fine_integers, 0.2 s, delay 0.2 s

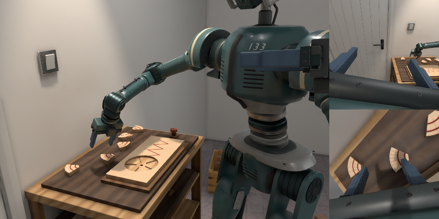R 428 -443 113, 20 -41 -89, -98 -11 -17, 71. L 388 306 519, 55 -84 -7, -83 -52 -21, 110. Base. Camera 728 614 591, -47 -83 -31, -86 50 -3
42762,-44257,11318,21233,-19734,6566,7100,38824,30620,51939,16320,-11245,17105,11000,0,0,0

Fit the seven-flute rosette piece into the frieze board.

39284,-44266,9243,20735,-18818,4785,7100,38821,30595,51947,16316,-11245,17108,11000,0,0,0
